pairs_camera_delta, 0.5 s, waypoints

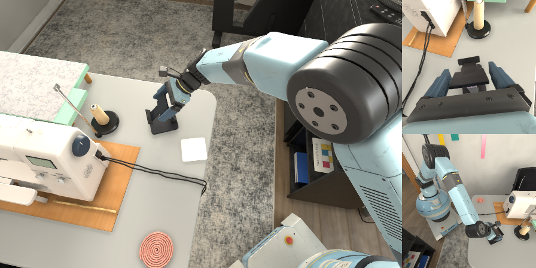R -147 -97 766, -71 49 51, -27 -86 44, 88. Camera 753, 2 -46 -89

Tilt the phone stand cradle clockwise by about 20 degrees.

position x=+0 y=+0 z=+0 rotation rx=+0.1 ry=+0.0 rz=+0.0 grip=-32
